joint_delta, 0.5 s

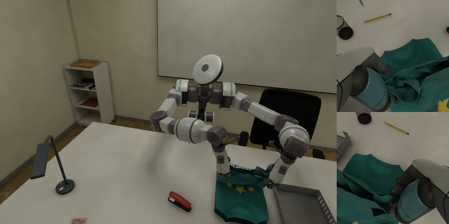R joints 124 13 -73 73 83 -89 71, 822 149 214, -47 32 -82, 86 -3 -51, 2, tips 22 50 152, 30 71 154, 6 73 154. L joints 119 49 -66 73 91 -95 24, 828 347 206, -52 -21 -83, -86 13 50, 6, tips 20 -46 153, 31 -71 154, 6 -73 154. Torso joints 291. Base. Camera 1698 -54 1051, -86 -13 -49, -16 99 1

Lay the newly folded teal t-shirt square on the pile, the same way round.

R484480498435496511459499t503528488i499479491m500489495 L491462495434485501471494t505468487i498519492m500511495 B500500500
